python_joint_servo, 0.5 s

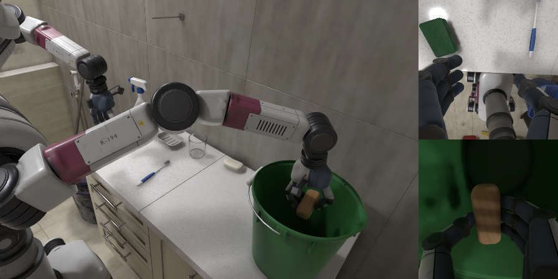R joints 123 16 -51 48 -138 67 34, 632 -611 215, 16 -10 -98, -9 99 -12, 31, tips 0 -25 144, 23 23 147, 0 23 147, -23 23 147. L joints 133 34 59 118 110 65 -17, 469 121 192, 8 -6 -99, 0 -100 6, 75, tips 0 47 145, 23 -45 147, 0 -45 147, -23 -45 147. Torso joints 198. Camera 32 -749 763, 63 54 -56, 67 -74 6
right.servo_j([2.145, 0.284, -0.887, 0.846, -2.405, 1.175, 0.590])
right.gripper.move(0.031)
right.move_thumb(0.000, -0.025, 0.144)
right.move_index(0.023, 0.023, 0.147)
right.move_middle(0.000, 0.023, 0.147)
right.move_ring(-0.023, 0.023, 0.147)
left.servo_j([2.313, 0.594, 1.026, 2.060, 1.915, 1.129, -0.296])
left.gripper.move(0.075)
left.move_thumb(0.000, 0.047, 0.145)
left.move_index(0.023, -0.045, 0.147)
left.move_middle(0.000, -0.045, 0.147)
left.move_ring(-0.023, -0.045, 0.147)
torso.move(0.198)

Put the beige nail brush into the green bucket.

right.servo_j([1.938, 0.325, -0.812, 0.806, -2.347, 1.107, 0.582])
right.gripper.move(0.016)
right.move_thumb(0.000, -0.011, 0.140)
right.move_index(0.023, 0.015, 0.144)
right.move_middle(0.000, 0.015, 0.144)
right.move_ring(-0.023, 0.015, 0.144)
left.servo_j([2.312, 0.594, 1.025, 2.061, 1.914, 1.129, -0.297])
left.move_thumb(0.000, 0.047, 0.146)
